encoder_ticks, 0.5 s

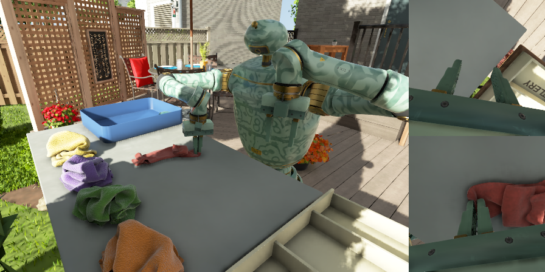R joints 109 22 -92 111 -125 108 -12, 472 -49 814, 2 -1 -100, 92 -40 2, 4. L joints 135 65 -90 120 160 -131 127, 443 288 972, 0 0 -100, -35 94 0, 50. Torso joints 153. Base. Camera 975 619 1232, -58 -72 -39, -78 62 1
3294,2301,998,3310,625,3273,1907,4,3579,2782,1023,3419,3867,558,3493,50,153,0,0,2048

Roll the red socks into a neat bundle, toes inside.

3292,2304,995,3302,625,3271,1900,6,3579,2782,1022,3418,3867,557,3493,50,153,0,0,2048
